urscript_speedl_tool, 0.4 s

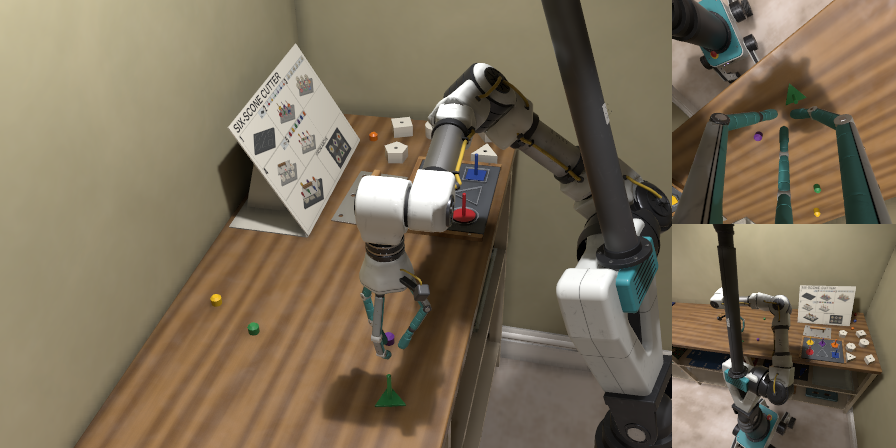R 20 968 968, 1 100 1, -99 1 -13, 23, tips 0 -18 199, 15 9 199, -16 9 199. Base. Camera 1074, -4 59 81, 100 7 0

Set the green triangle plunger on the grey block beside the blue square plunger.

speedl(in_tool([0.037, 0.009, 0.042, -0.01, 0.01, 0.00]), a=5)
rq_move(221)
set_thumb([0.000, 0.000, 0.000])
set_index([0.000, 0.000, 0.000])
set_middle([0.000, 0.000, 0.000])
set_base([0.000, 0.000, 0.000])
